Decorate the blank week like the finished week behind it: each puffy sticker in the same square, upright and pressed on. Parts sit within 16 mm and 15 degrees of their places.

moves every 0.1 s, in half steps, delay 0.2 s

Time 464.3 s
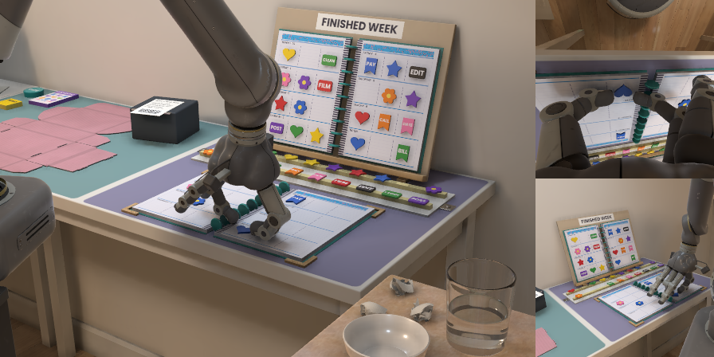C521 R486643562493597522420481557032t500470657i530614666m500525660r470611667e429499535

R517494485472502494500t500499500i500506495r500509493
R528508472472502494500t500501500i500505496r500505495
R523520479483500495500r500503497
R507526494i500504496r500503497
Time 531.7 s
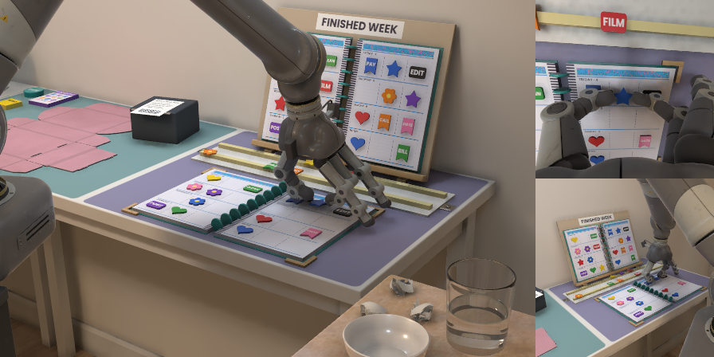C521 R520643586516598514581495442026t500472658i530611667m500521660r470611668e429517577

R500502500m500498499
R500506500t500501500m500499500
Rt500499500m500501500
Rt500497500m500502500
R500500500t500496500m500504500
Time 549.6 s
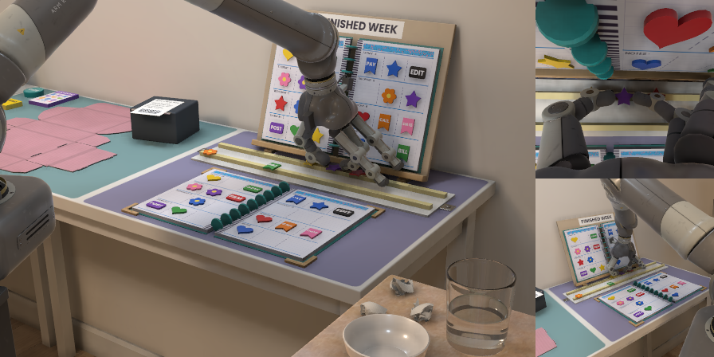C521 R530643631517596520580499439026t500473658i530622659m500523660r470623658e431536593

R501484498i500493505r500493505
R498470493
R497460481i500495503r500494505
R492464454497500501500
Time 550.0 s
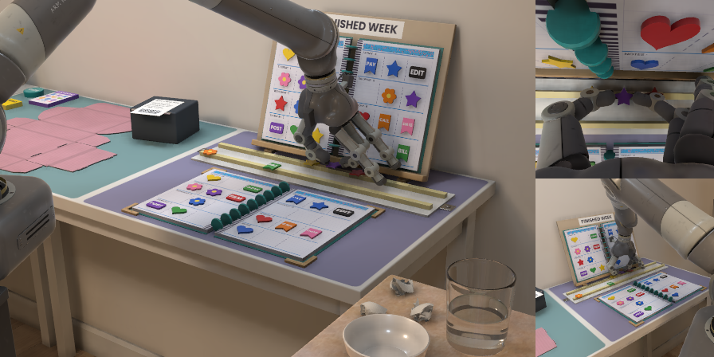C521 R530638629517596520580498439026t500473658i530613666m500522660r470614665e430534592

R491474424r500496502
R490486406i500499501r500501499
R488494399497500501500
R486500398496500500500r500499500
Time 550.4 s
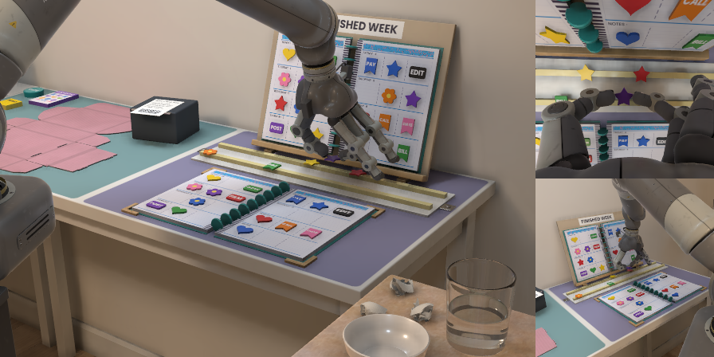C521 R528634615517597519580498439026t500473658i530611667m500522660r470611668e428525585

R487502396496502500500e496472471
R488500394496502500500
R486500398495500502500
R486504398495500502500
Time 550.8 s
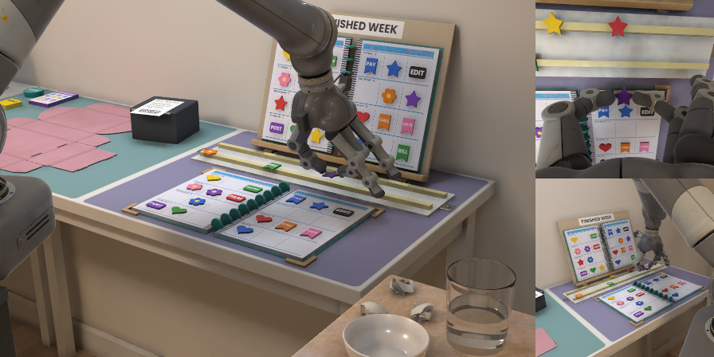C521 R525634592518597517579496439026t500473658i530610668m500522660r470610668e428517578

R487512401496500500500
R491528424
R493542452497500501500
R496540477
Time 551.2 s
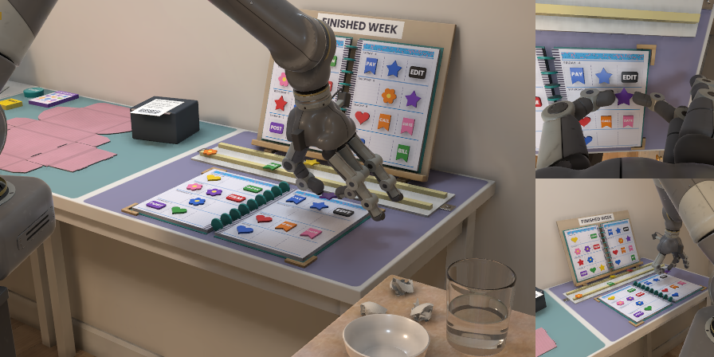C521 R523637571517597515579495439026t500473658i530610668m500522660r470610668e430513570

R498526493
R499512497
R500504500
hold
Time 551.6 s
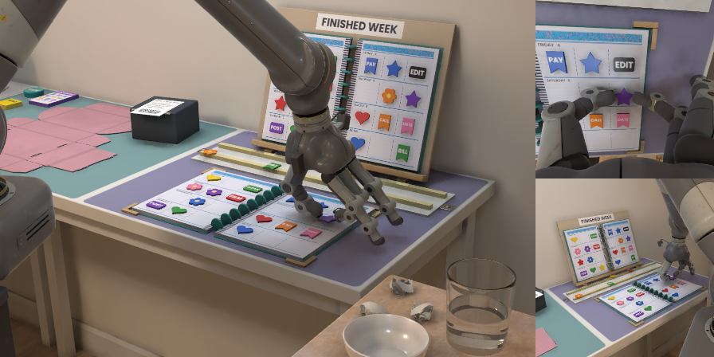C521 R523643568517598514579495439026t500473658i530610668m500522660r470610668e434515570

hold
R499502502t500501500m500497499
R499506502m500499500
Rt500499500m500501500
Rt500498500m500503500
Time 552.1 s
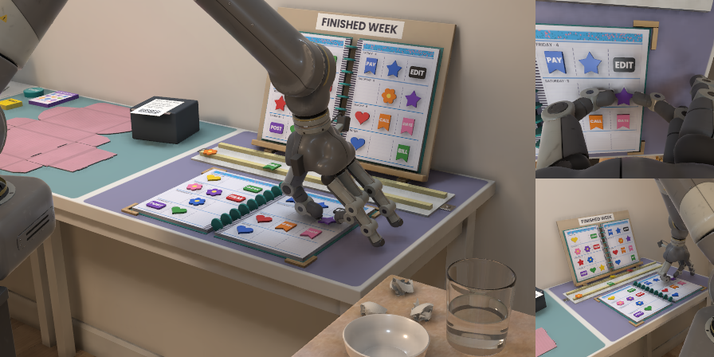C521 R523644568517598513579495439026t500473658i530610668m500522660r470610668e434516570

Rt500496500m500504500
R500498500497500501500t500495500i500506496m500507500r500506496
R503490499490500505500i500510493r500510493
R508484497482500508500t500498500i500511492r500510493
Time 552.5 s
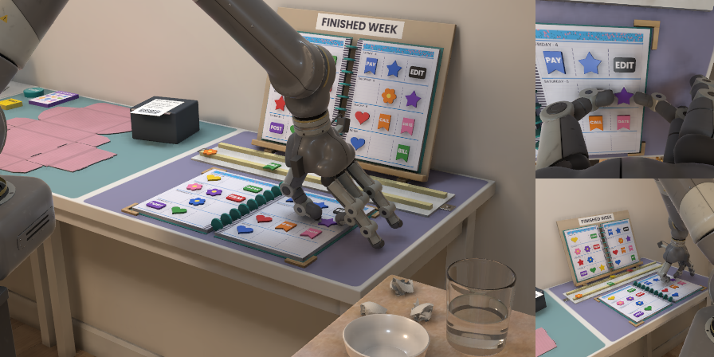C521 R523644568516598513579495439033t500470658i530611667m500526660r470610667e434516571

R520488482474502511500i500508493r500509494
R531498469474502511500i500505495r500506495
R521514478484500507500
R507524492i500505496r500502498
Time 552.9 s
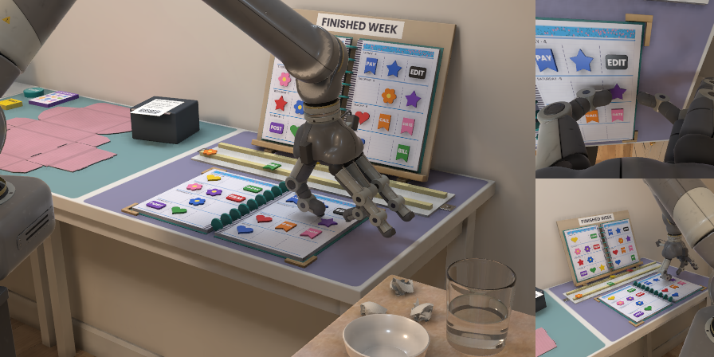C521 R526642564509599496579490440038t500468658i530620661m500530660r470622659e435523578

R500516500i500505496
Rr500501499
R501512498t500499502i500504497
Rt500499503
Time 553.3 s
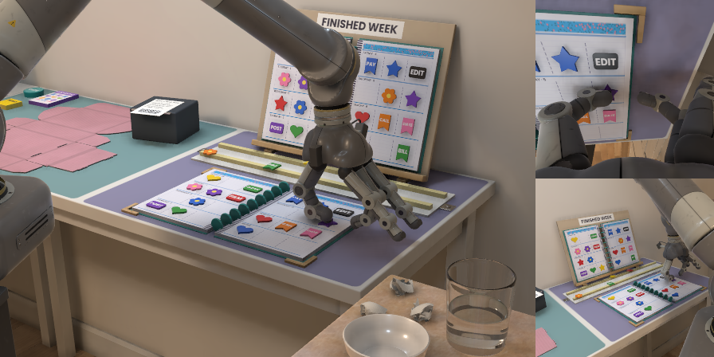C521 R527644563508600495580490440038t500469656i530623658m500530660r470624657e437525579

R501508498
R503488503
R505466515501500498500t500498504
R508454544503500497500t500499501
R515458572508500497500
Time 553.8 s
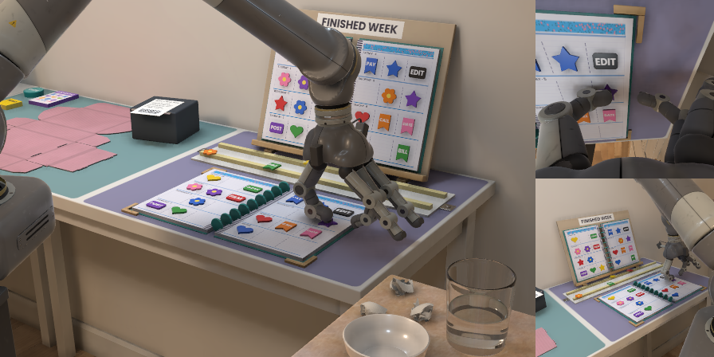C521 R528642564508600495580490440038t500468658i530624658m500530660r470624657e436524579

R522476592510500497500t500501499
R525494600510500497500t500501499
R525500602512500496500e504526523
R523500601515500495500e505526521
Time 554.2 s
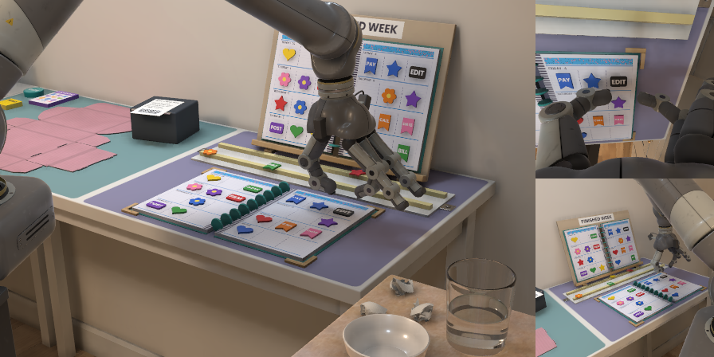C521 R531635580510600500579492440039t500467659i530624658m500530660r470624657e435526581

R523500599515500495500
R525500600512500496500
R524504598510498495500
R521510590510498497500
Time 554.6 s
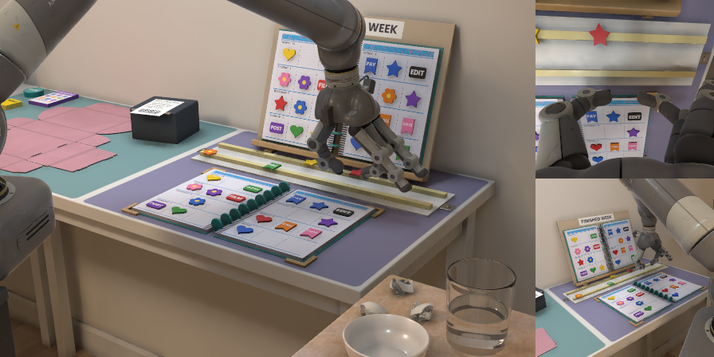C521 R536635603512599509579496439038t500468658i530624658m500530660r470624657e436532586

R515518566507500498500
R511528543505500498500
R505524521
R502512505
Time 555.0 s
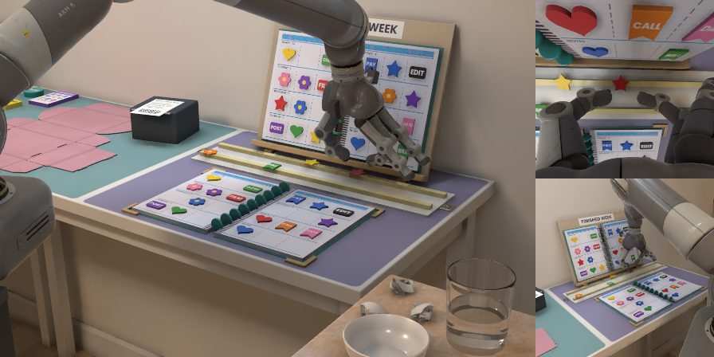C521 R540638621513598514579498439038t500468658i530624658m500530660r470624657e440540589

hold
hold
hold
R500510500t500505500m500495500
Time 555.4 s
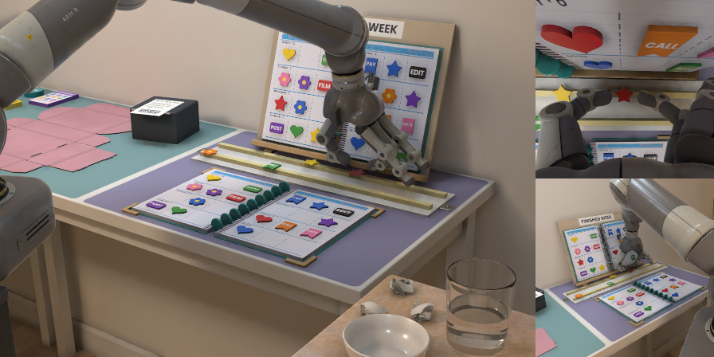C521 R541640623514598515580498439038t500468658i530624658m500530660r470624657e440541590

R501520498
R501516498m500495500
Rt500504500m500495500
Rm500495500
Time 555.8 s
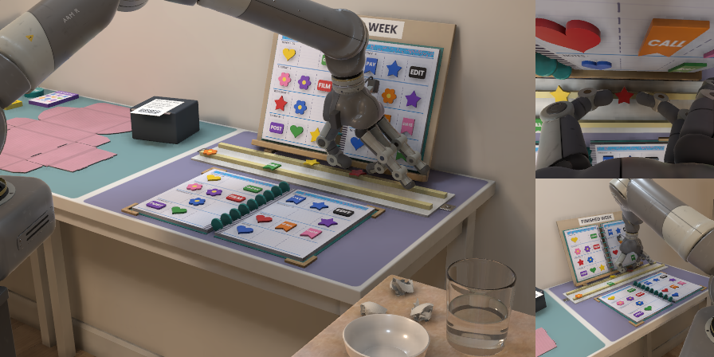C521 R541643623514598515580498439031t500472658i530624658m500526660r470624657e441542590

Rt500498500m500495500
Rm500498500
R500502500t500500499i500499500m500497498r500498502
Ri500497503r500496504
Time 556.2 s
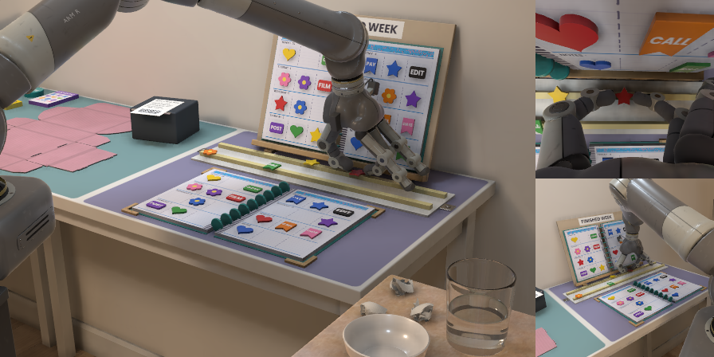C521 R541643623514598516580498439026t500473658i530624658m500522661r470624657e441542590

Rt500503499i500496504m500496498r500494505
R500492500i500497502r500492506
R498484499i500497502m500496499r500492506
R494472500i500498501r500493505
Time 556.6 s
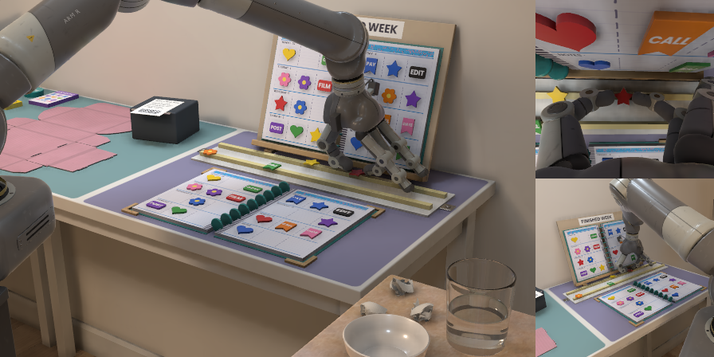C521 R541643623514598515580498439026t500472658i530620661m500522660r470620661e440542590

R484464496
R459464490
R435472485
R417484482498500499500
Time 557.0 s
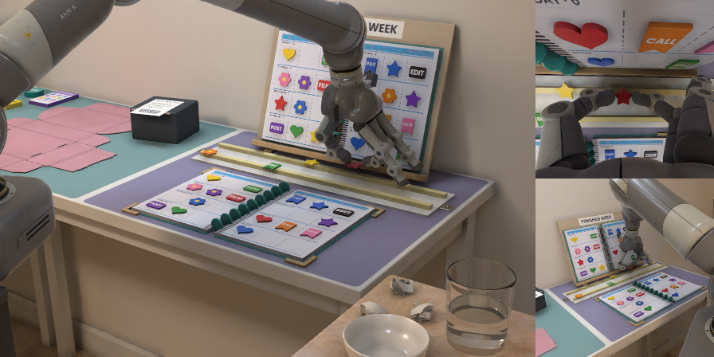C521 R538637622514598516580498439026t500472658i530612668m500522660r470612666e435535589

R409494479496500499500r500499501
R406500478496500499500e422448497
R404500477e423452494
R405500480498500499500
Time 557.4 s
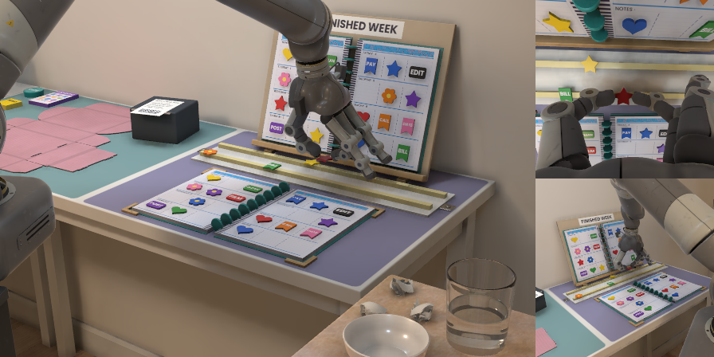C521 R517634617516598515579496439026t500472658i530611668m500522660r470611667e419522588

R407500479496500499500
R406502478496500499500
R405502480496500499500
R406500478496500499500
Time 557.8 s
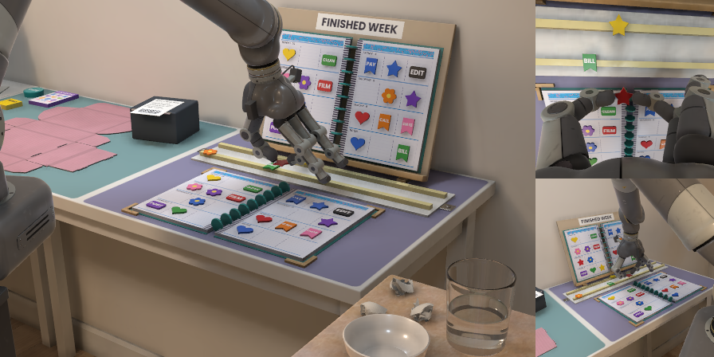C521 R499634612518597514579494439026t500472658i530611668m500522660r470611668e403511583

R406500478496500499500
R407500479
R407500481496500499500
R407506479
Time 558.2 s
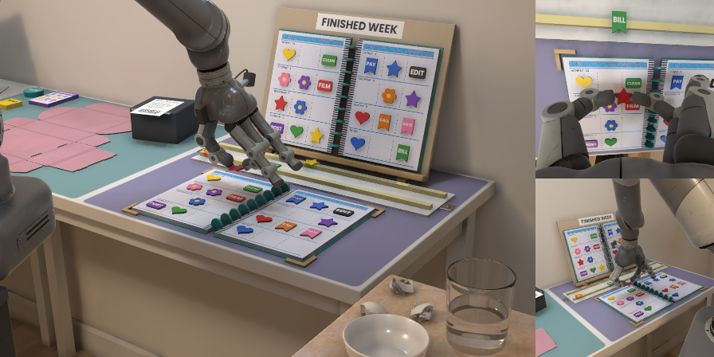C521 R477634607520597512579492440026t500472658i530611668m500522660r470611668e389503574

R411514480
R435528485
R458540492498500499500
R480536496
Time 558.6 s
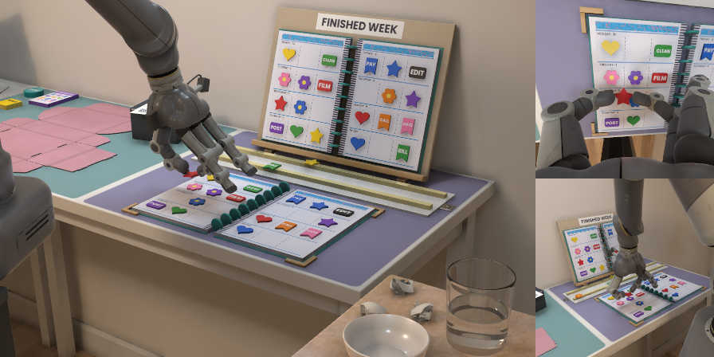C521 R458636602521597511579490440026t500472658i530611668m500522660r470611668e379499566

R493524497
R499512497
hold
hold
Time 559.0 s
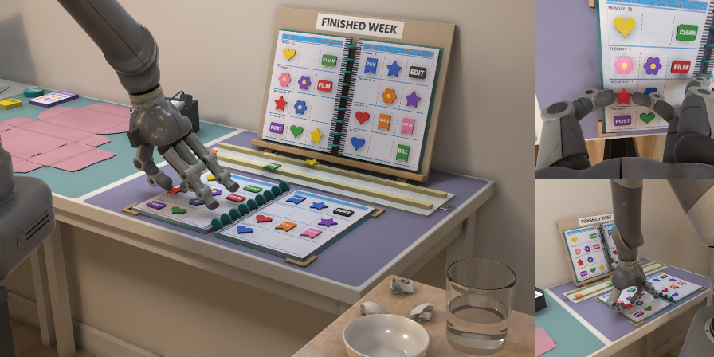C521 R454643601521597511579489440026t500472658i530611668m500522660r470611668e380500569

hold
R500504500t500502500i500505497m500497499
R500506500t500501500i500502499m500499500
R500504500t500499500i500499500m500501500
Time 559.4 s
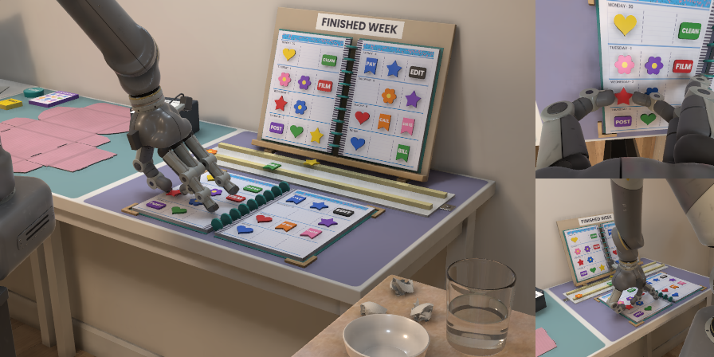C521 R454643601521597511579489440026t500472658i530611668m500522660r470611668e380501569

Rt500497500i500498502m500502500
Rt500496500i500497502m500504500
R499498502499500502500t500495500i500504497m500508500r500506496
R499492504494500510500t500497500i500509493r500509493
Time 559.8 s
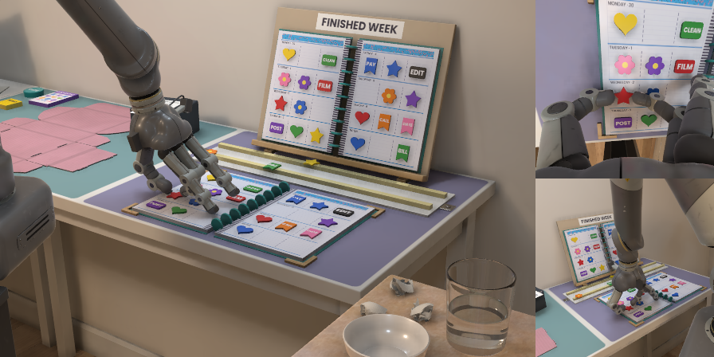C521 R454644601521597511579489440028t500471658i530611668m500523661r470611668e381501570

R496488505488500521500i500511491r500511492
R479492515485498526500i500510492r500508493
R464504520486498525500r500505495
R473518513492500516500r500503497
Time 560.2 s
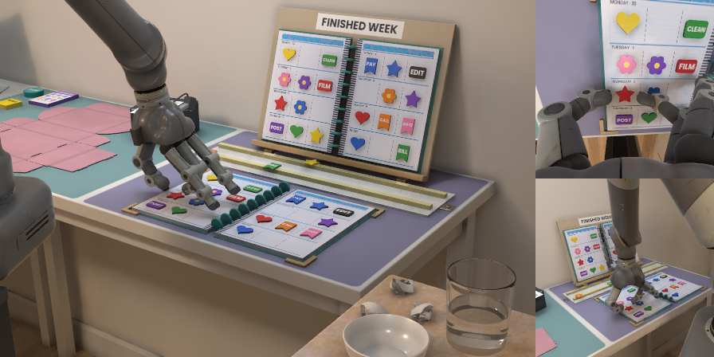C521 R452642602511599504580494440038t500468658i530619661m500530661r470620661e380503574

R490526505i500501499
R500518500
hold
Ri500502498
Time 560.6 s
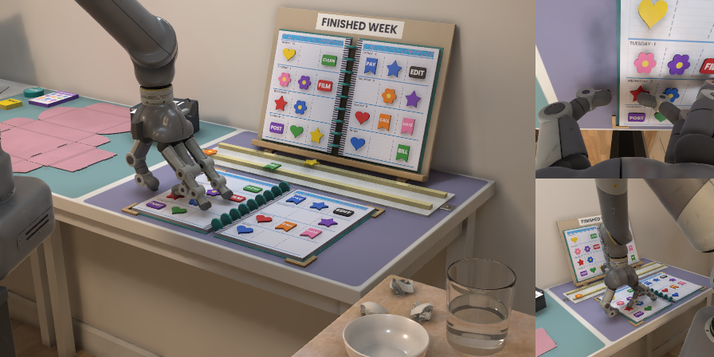C521 R448645604502600499580498441038t500467658i530623658m500529657r470624657e381507579

Rm500502505
R497506501
R498488506m500502506
R501466513
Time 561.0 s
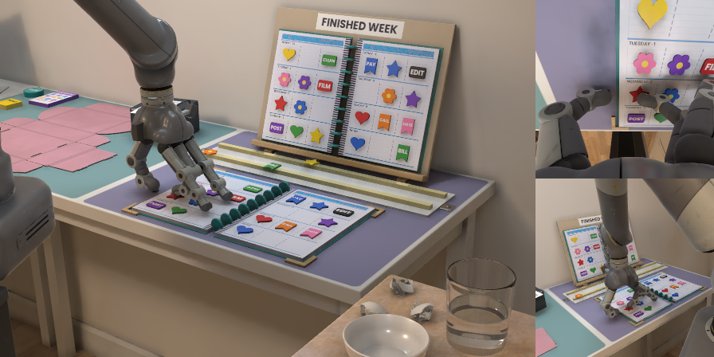C521 R448645604502600499580498441038t500467658i530623659m500529658r470625657e381507579

R514452536m500501502
R522452558m500499499
R527472579m500499498e498528538
R531492590m500499498
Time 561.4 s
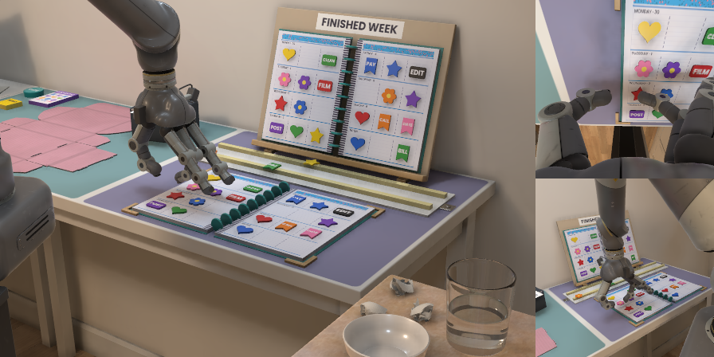C521 R450636612501600499581499441040t500467658i530623659m500531662r470624657e380506577

R533500592500498500500
R535500591m500500499
R533500590
R533500590
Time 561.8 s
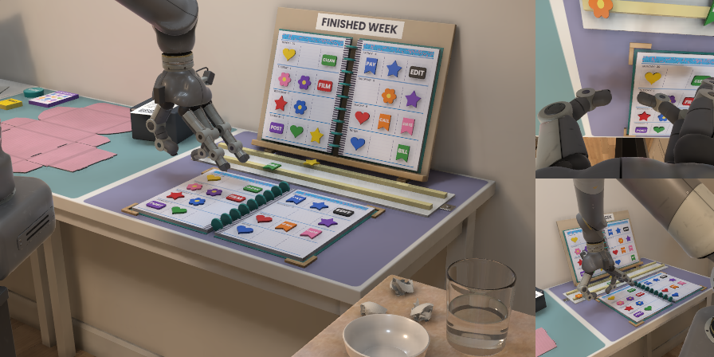C521 R458635635501600498581498441039t500467658i530623659m500530660r470624657e383516590

R532504588
R529510580
R522520560
R513528537
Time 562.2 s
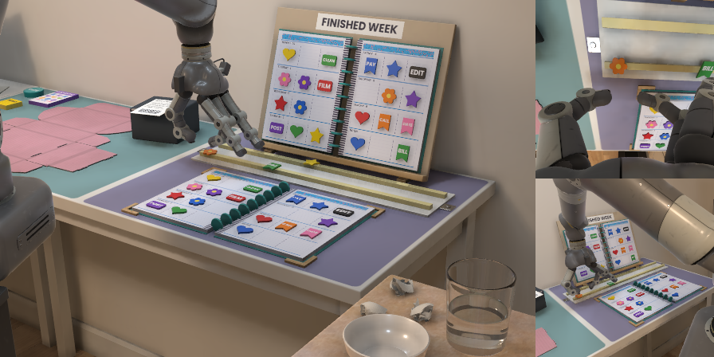C521 R464636651501600498581498441039t500467658i530623659m500530660r470624657e389527600

R507522516
R502512505
R500504500
hold
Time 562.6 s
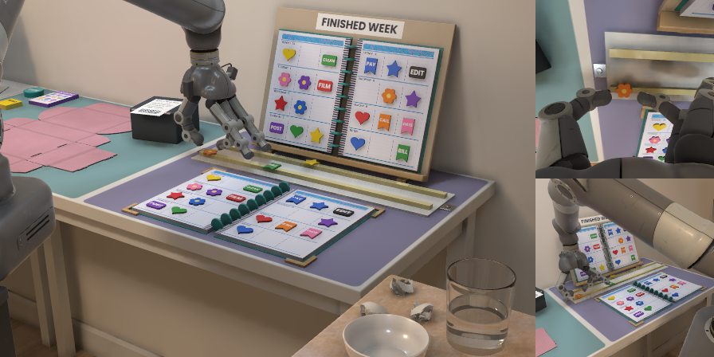C521 R465640657501600499581498441039t500467658i530623659m500530660r470624657e392532603

hold
R501510498t500505500i500502498m500495500
R500520500
R502516501t500505500m500495500
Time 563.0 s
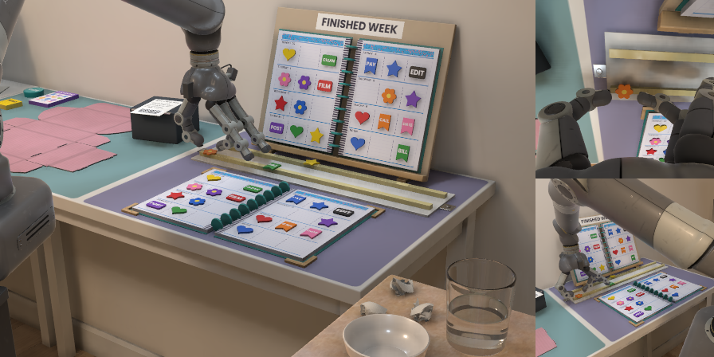C521 R465641657501600499581499441038t500468658i530623659m500529660r470624657e392532603

Rt500504500m500495500
Rm500495500
Rt500503500m500495500
Rt500503500m500495500
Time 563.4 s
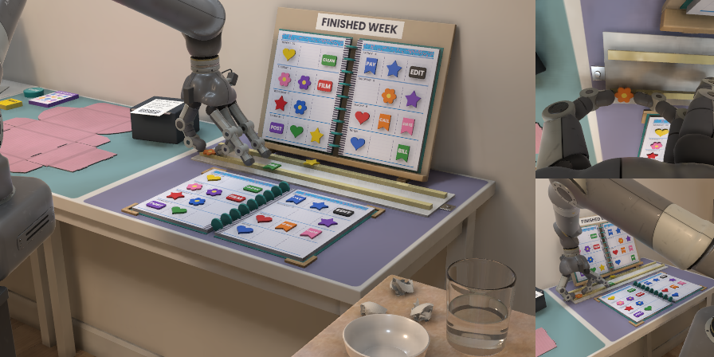C521 R465643657501600499581499441025t500473658i530622660m500522660r470624657e392533604

Rt500504500m500501500
Rt500500499m500498499
R500500500t500501498i500499500m500497498r500496504
R500494500i500498502m500495498r500494505
R501484498i500497502r500493506
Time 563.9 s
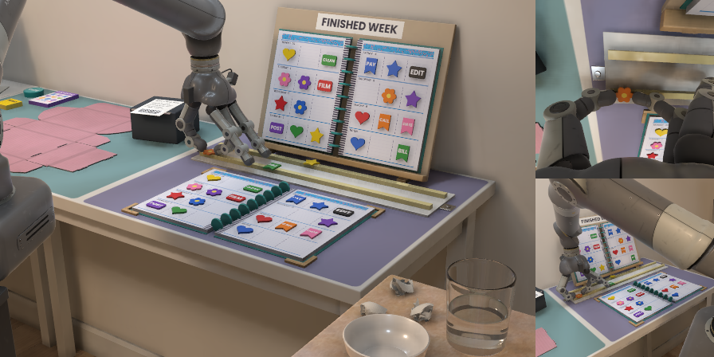C521 R465643657501600499581499441024t500474658i530621660m500521660r470624657e392533604

R502470494i500499501m500496499r500492506
R508462484m500497499r500493506
R522464461i500501499r500493505
R534472436
